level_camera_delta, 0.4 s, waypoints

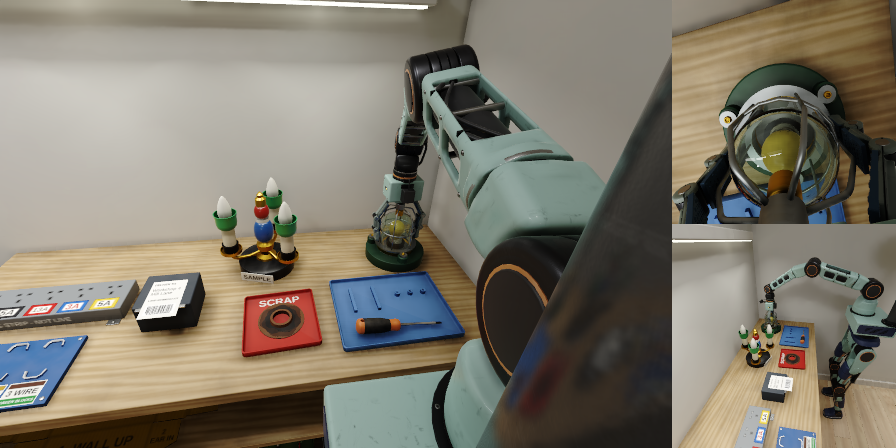R 191 505 797, 0 100 0, 99 0 16, 109. Base. Camera 580, 1 51 86, 100 -2 0

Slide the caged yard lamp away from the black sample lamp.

R540500507501500499490 B500500500
